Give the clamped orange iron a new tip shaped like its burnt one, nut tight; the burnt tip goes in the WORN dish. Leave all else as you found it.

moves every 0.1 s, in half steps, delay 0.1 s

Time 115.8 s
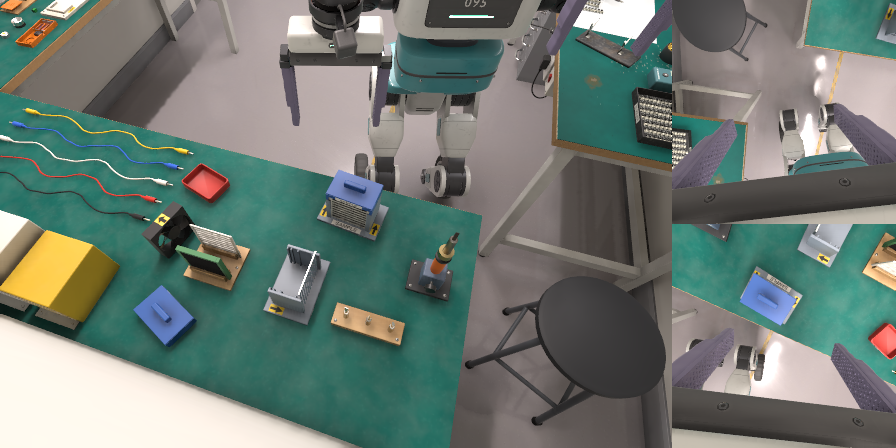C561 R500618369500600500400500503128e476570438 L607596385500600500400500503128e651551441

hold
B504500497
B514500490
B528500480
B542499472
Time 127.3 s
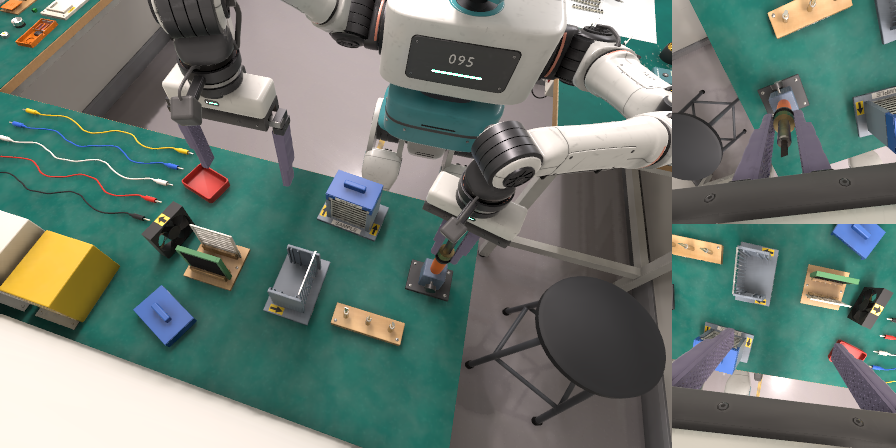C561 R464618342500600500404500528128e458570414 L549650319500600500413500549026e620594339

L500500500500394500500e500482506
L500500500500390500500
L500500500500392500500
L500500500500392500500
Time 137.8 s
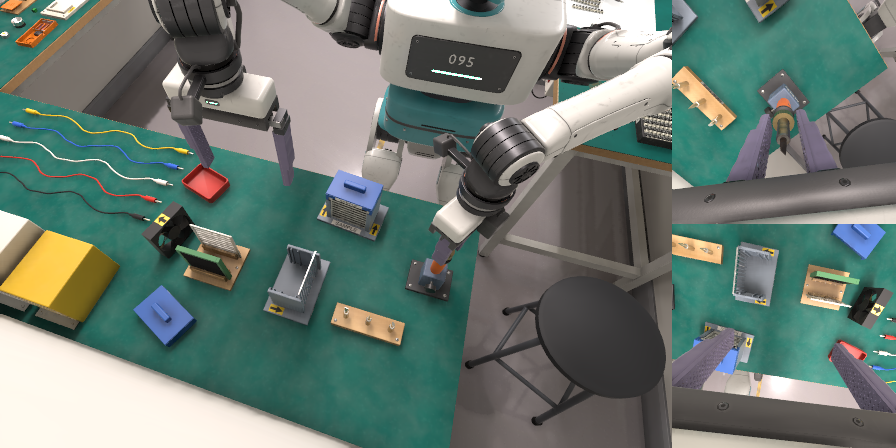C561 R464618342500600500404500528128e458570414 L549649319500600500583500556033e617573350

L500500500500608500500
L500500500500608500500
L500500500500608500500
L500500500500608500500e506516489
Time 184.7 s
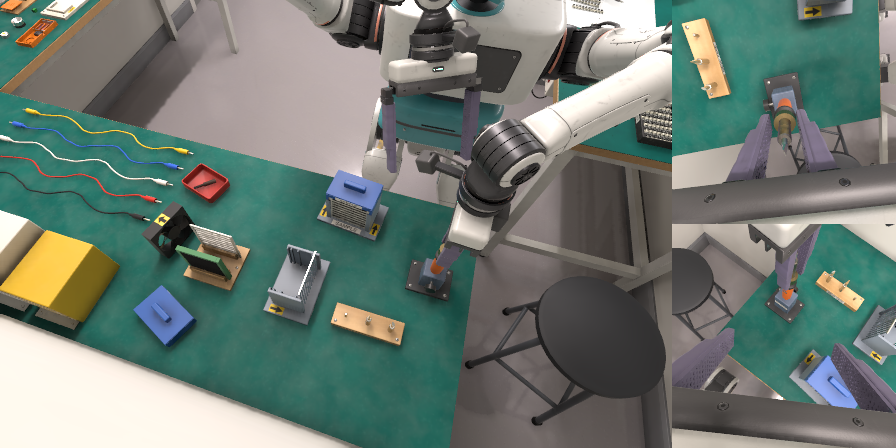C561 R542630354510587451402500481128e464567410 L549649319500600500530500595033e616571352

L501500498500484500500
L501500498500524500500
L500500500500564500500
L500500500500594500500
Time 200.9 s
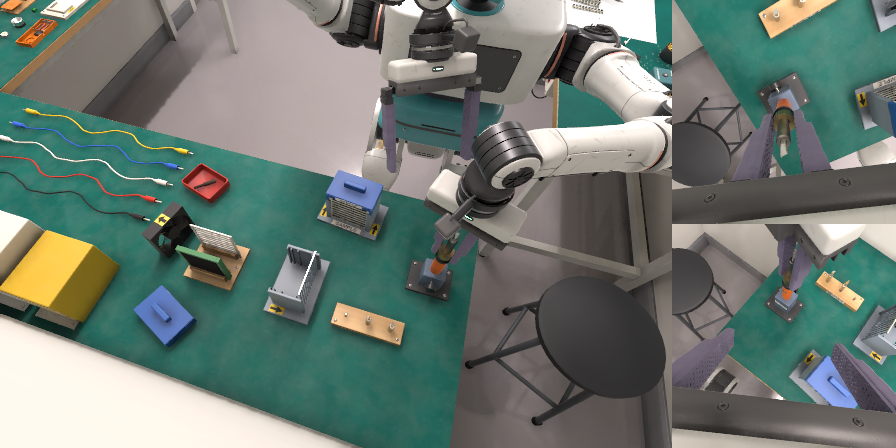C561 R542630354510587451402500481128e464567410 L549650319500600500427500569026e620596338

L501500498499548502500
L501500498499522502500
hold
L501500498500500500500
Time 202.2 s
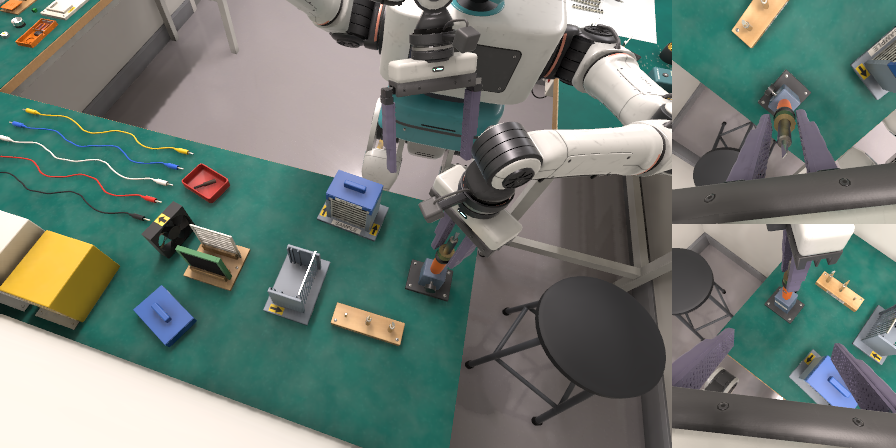C561 R542630354510587451402500481128e464567410 L549650319500600500444500583033e620597338

L500500500500406500500e502484505
L500500500500394500500
L500500500500392500500
L499500502500392500500
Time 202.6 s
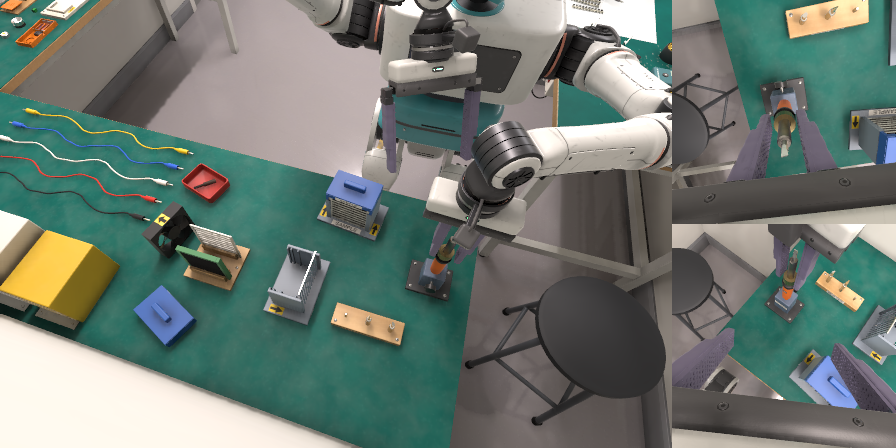C561 R542630354510587451402500481128e464568410 L549650319500600500403500525033e620594339

L500500500500392500500
L500500500500392500500
L500500500500392500500e502482507
L500500500500392500500
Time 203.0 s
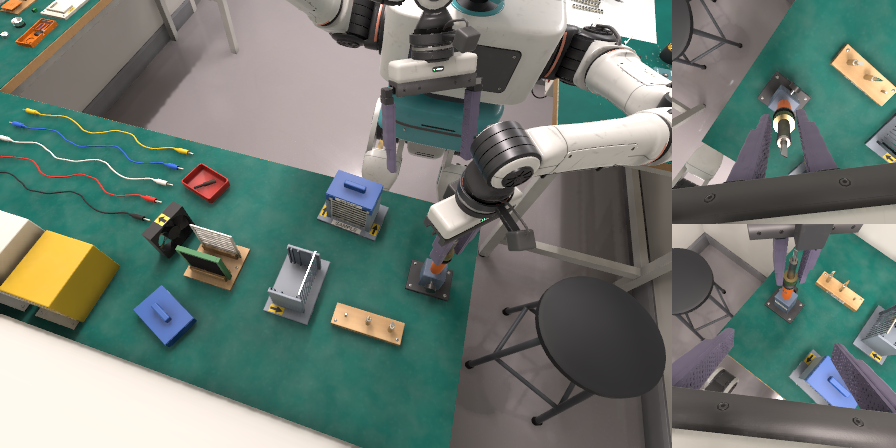C561 R542630354510587451402500481128e464567410 L549650319500600500416500446033e620592339

L500498500499392502500
L500500500499392502500
L500500500502392501500
L500500500502392501500e499480510
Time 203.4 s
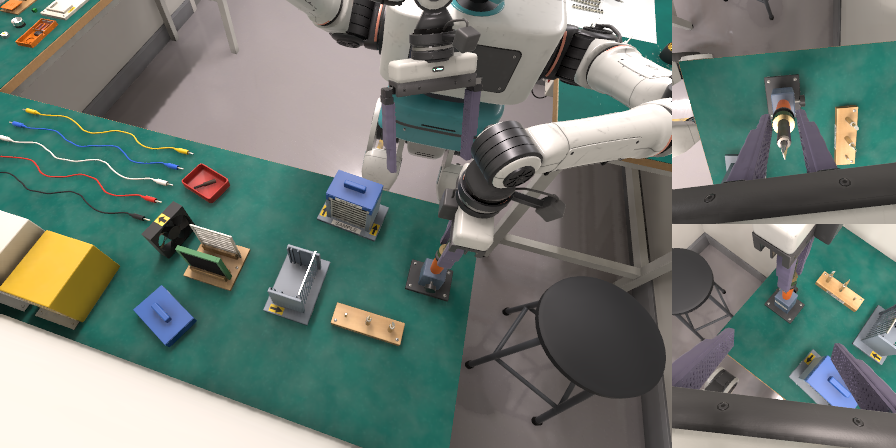C561 R542630354510587451402500481128e464567410 L549650319500600500484500401033e621589341

L500500500500392500500
L500498500500392500500
L500500500500392500500
L500500500500392500500
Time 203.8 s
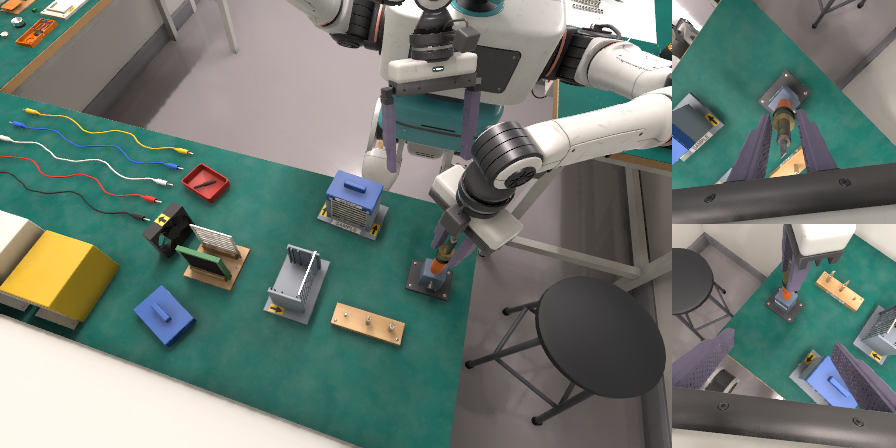C561 R542630354510587451402500481128e464568410 L549650319500600500562500422033e620585343

L500500500500392500500
L500500500500392500500e495476513
L500500500500396500467
L500500500500420500500
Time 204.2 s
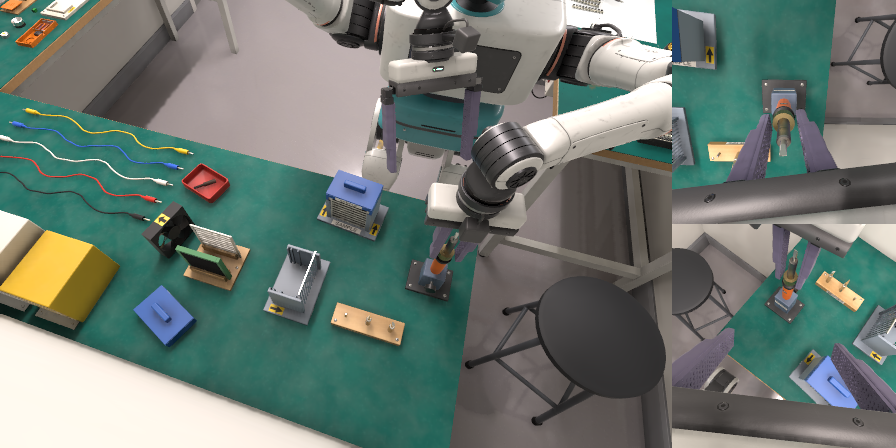C561 R542630354510587451402500481128e464568410 L549650319500600500600500493033e620581345

L500500500500450500500
L500500500500476500500
L500500500500492500500
hold
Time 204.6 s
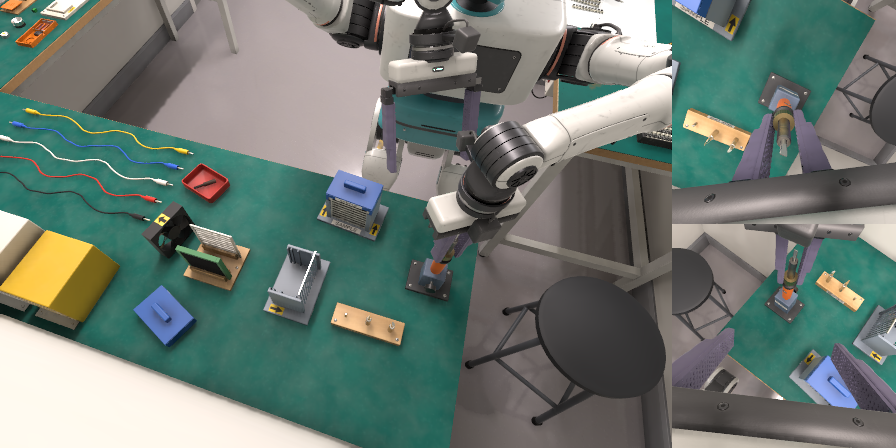C561 R542630354510587451402500481128e464568410 L549650319500600500596500527026e619578347

hold
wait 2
L500500500500546500500
L500500500500592500500
L500500500500604500500
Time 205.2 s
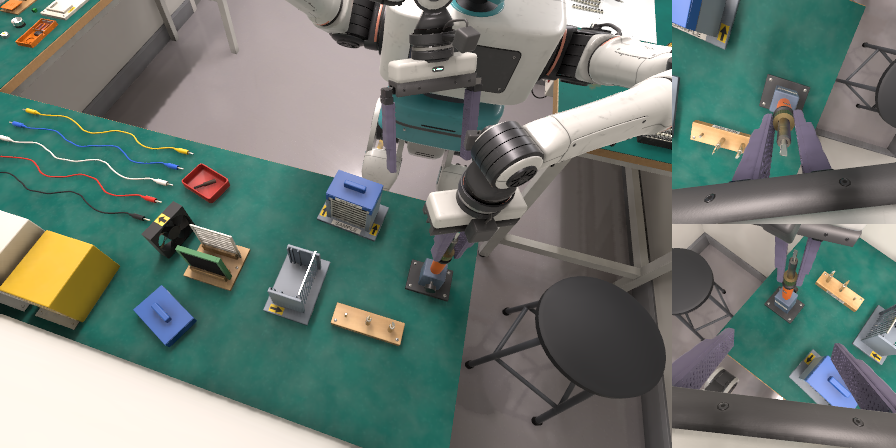C561 R542630354510587451402500481128e464568410 L549650319500600500600500503026e619579346

L500500500500606500500
L500500500500606500500e503514492
L502500501500606500500
L502500501500606500500
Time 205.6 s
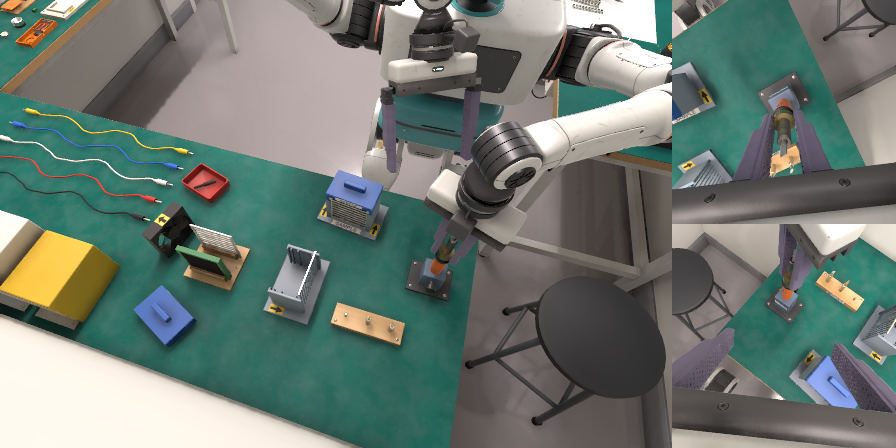C561 R542630354510587451402500481128e464568410 L549650319500600500571500429026e620583343

L502500501498606499500
L502500501498606499500
L503502499500604500500
L503500499500588500500
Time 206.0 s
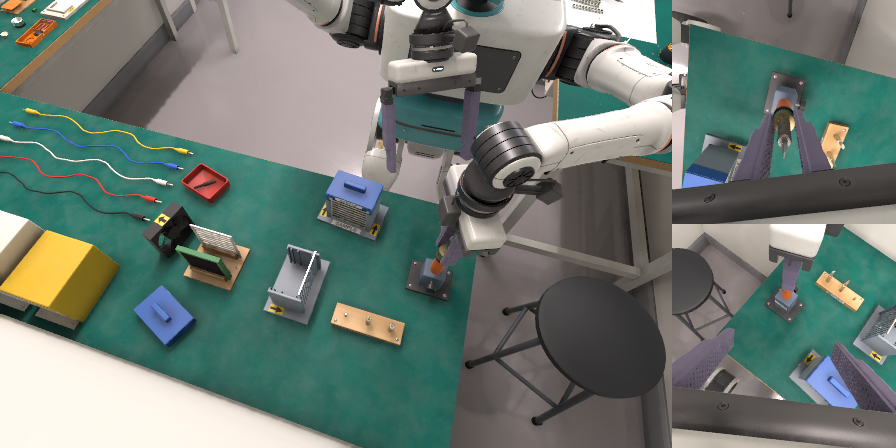C561 R542630354510587451402500481128e464568410 L549650319500600500497500400026e620588341

L503500499500570500500e501504498
L503500499500562500500
L503500499498560499500
L503500499498560499500
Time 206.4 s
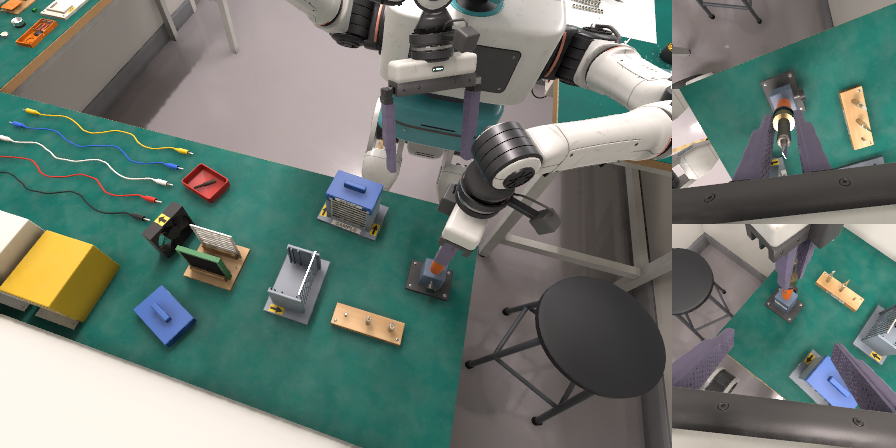C561 R542630354510587451402500481128e464568410 L549650319500600500450500414026e621590340

L503500499498562499500
L501500498498562499500
L501500498500562500500
L501500496500562500500
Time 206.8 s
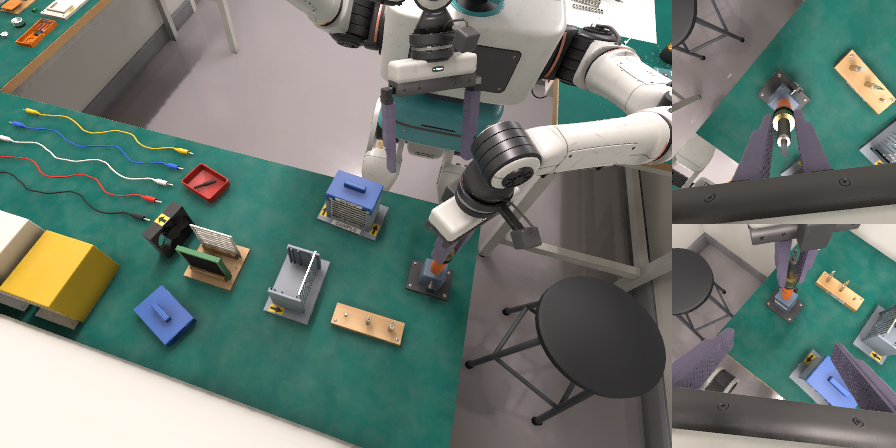C561 R542630354510587451402500481128e464568410 L549650319500600500413500451026e621592340

L501500496498562499500
L501500498498562499500
L499500502500560500500
L499500502500544500500
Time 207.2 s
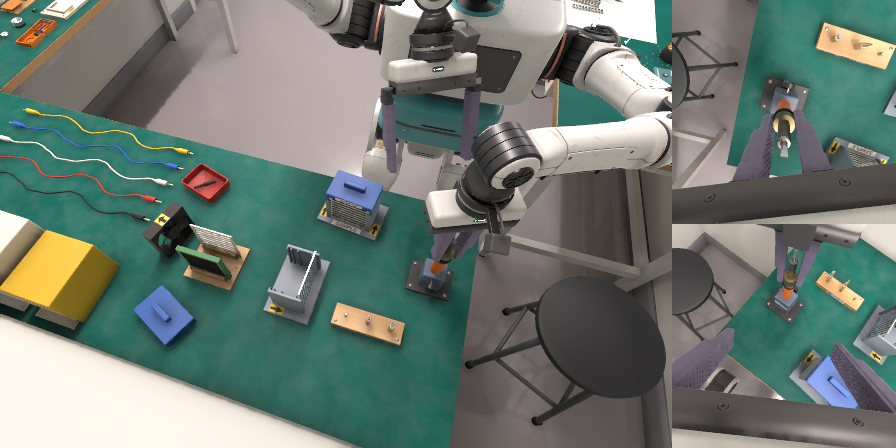C561 R542630354510587451402500481128e464568410 L549650319500600500400500496026e620594339

L502500501500530500500
L500500500500496500500
hold
hold
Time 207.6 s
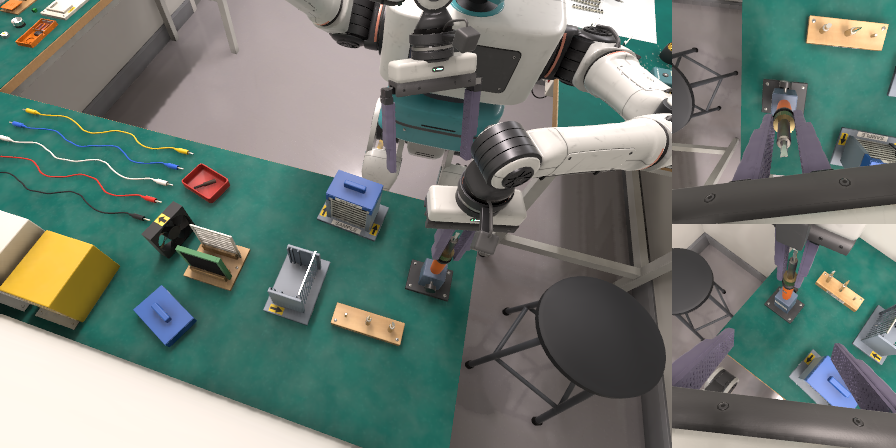C561 R542630354510587451402500481128e464568410 L549650319500600500400500506025e620595339

hold
hold
L500500500500518500500
L500500500500540500500
L500500500500552500500
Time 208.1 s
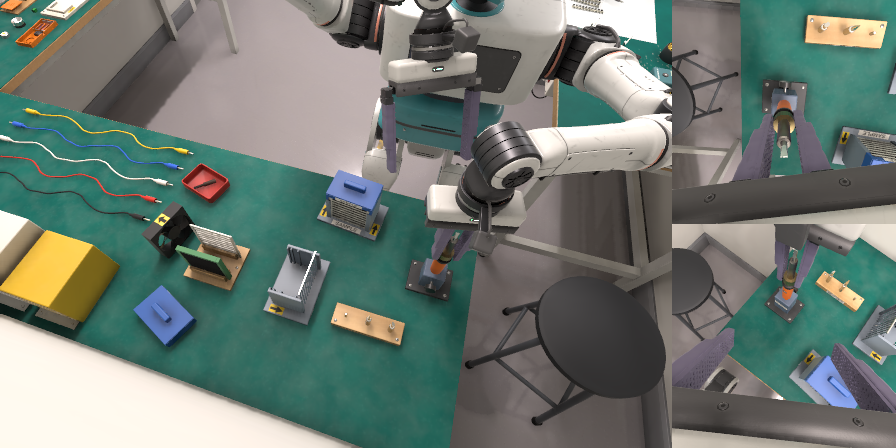C561 R542630354510587451402500481128e464568410 L549650319500600500401500514026e620595339

L500500500500550500500
L500500500500532500500
hold
hold
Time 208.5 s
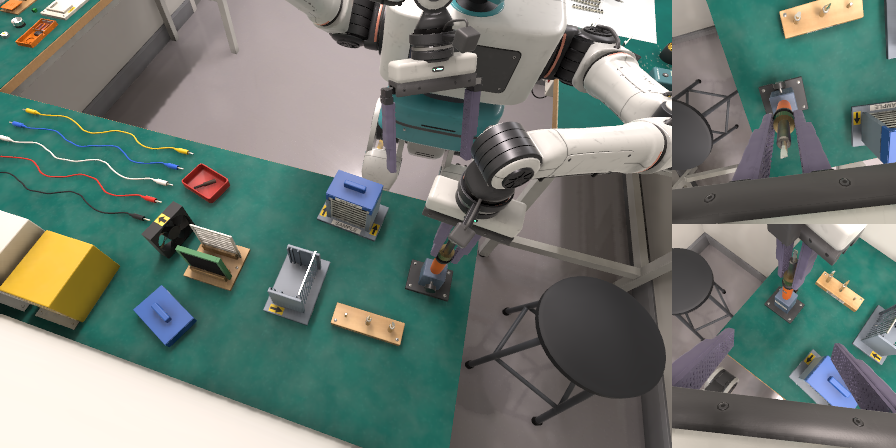C561 R542630354510587451402500481128e464568410 L549650319500600500409500542026e620596338

L502500501500500500519
hold
hold
hold
L500500500
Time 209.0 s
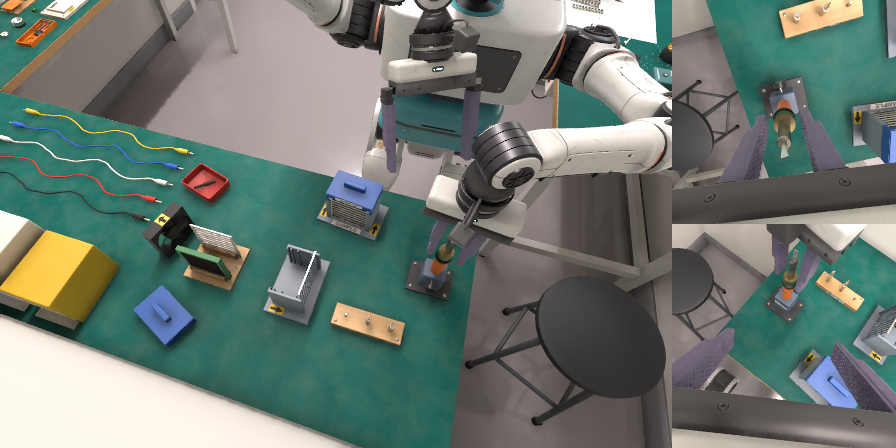C561 R542630354510587451402500481128e464568410 L549650319500600500409500542045e620596338

hold
L500498500500500500525
L500486500
L500468500
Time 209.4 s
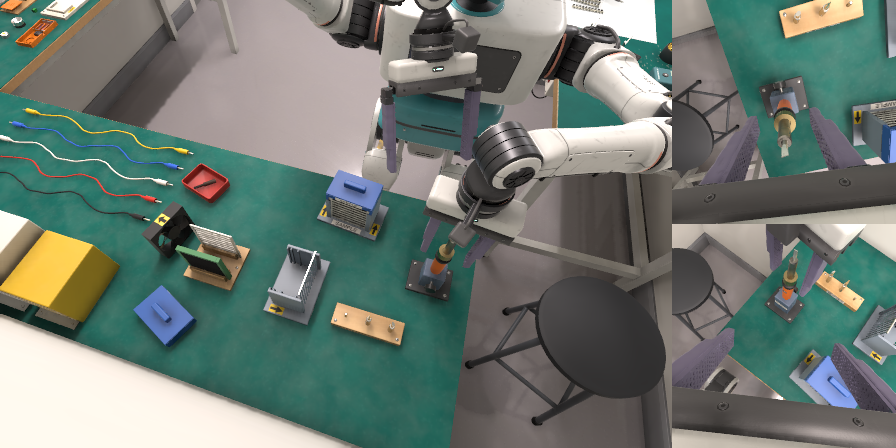C561 R542630354510587451402500481128e464568410 L549650319500600500409500542070e621596338

L500444500
L500426500e486458516
L499414502e484440526
L504408506e486432533
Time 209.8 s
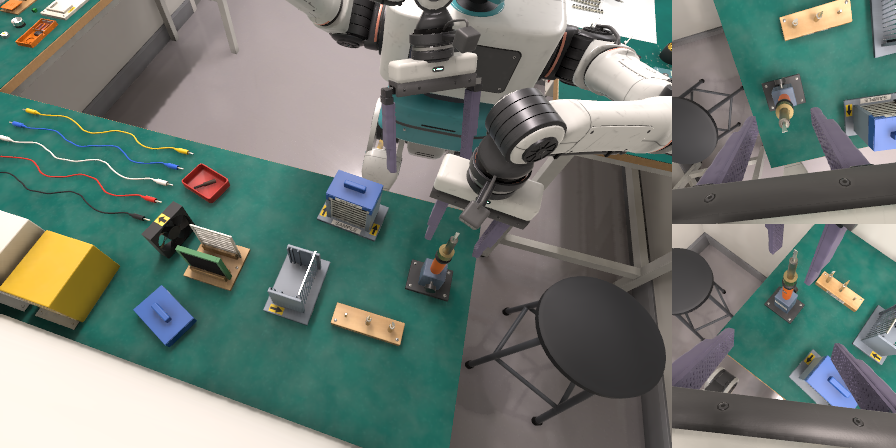C561 R542630354510587451402500481128e464568410 L549636319500600500409500542070e619590340

L517414523e505436534
L531428539500500500540e530438534
L541446551500500500540e548452527
L545460554500500500540e551464524
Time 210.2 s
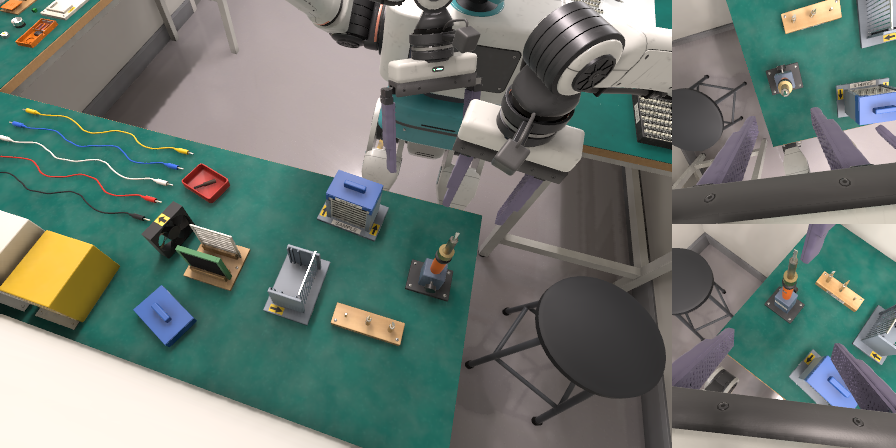C561 R542630354510587451402500481128e464568410 L554618325500600499409500542070e620576348

L536474542500500500540e541470523
L522484529501500498540e526480518
L510494514503500499535e510492508
hold
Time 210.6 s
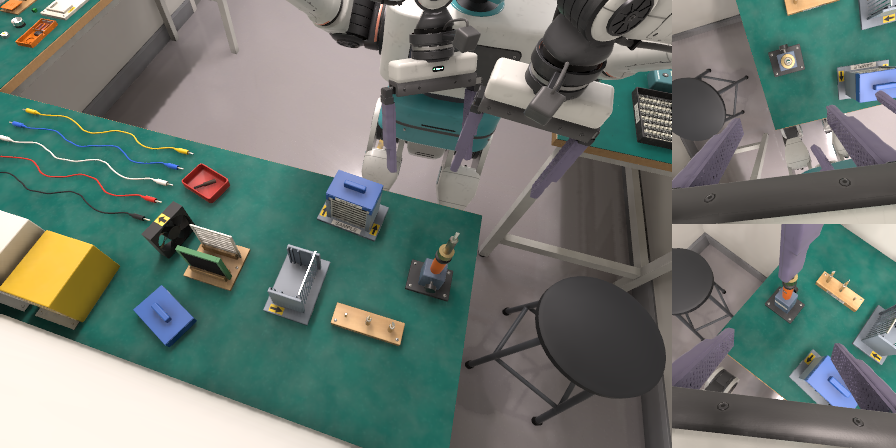C561 R542630354510587451402500481128e464568410 L560613334500600499409500542110e629569353

hold
hold
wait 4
L501500498
hold
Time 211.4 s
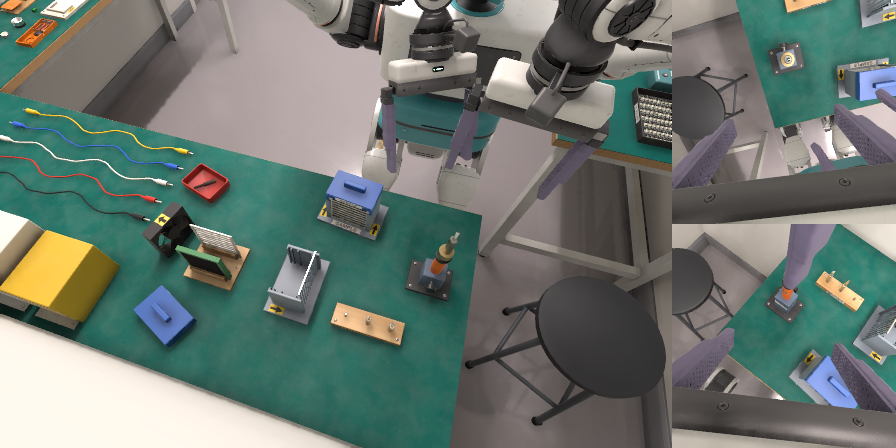C561 R542630354510587451402500481128e464568410 L561613334500600500409500542128e630569353

hold
hold
hold
hold
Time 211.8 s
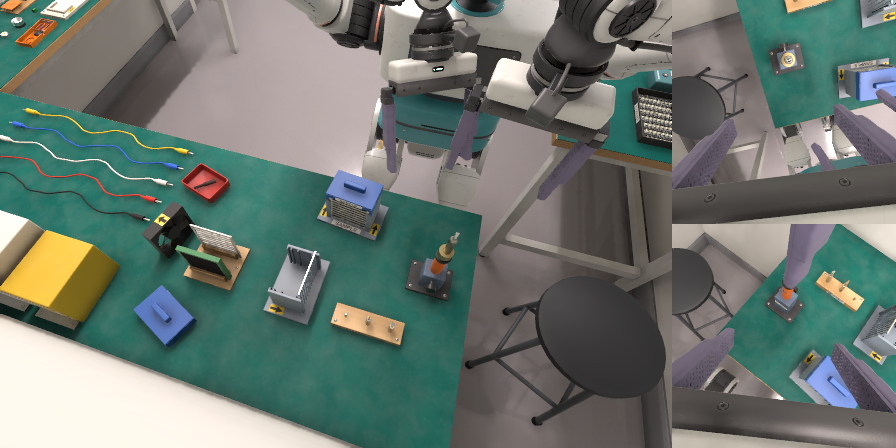C561 R542630354510587451402500481128e464568410 L561613333500600500409500542128e630569353

hold
hold
hold
hold
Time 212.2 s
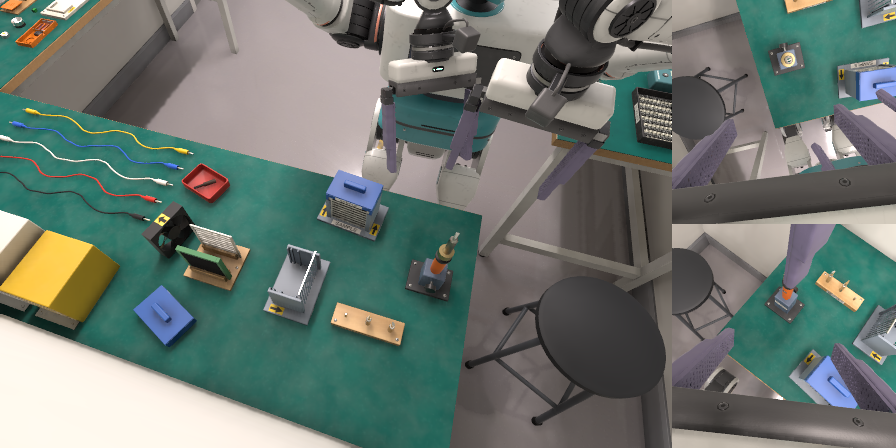C561 R542630354510587451402500481128e464568410 L561613333500600500409500542128e630569353

done
